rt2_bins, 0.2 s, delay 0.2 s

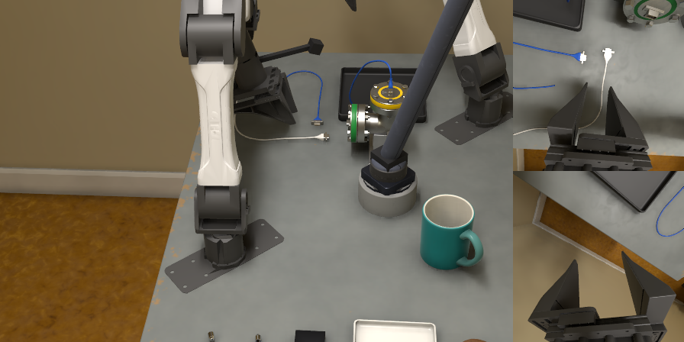R 400 -295 117, -8 2 -100, -5 100 2, 75. L 250 19 50, -24 -22 -95, -75 66 3, 36. Camera -819 781 1006, 65 -41 -64, -57 -82 -6

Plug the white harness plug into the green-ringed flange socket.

0 128 128 128 128 128 128 0 122 125 122 129 129 130 132
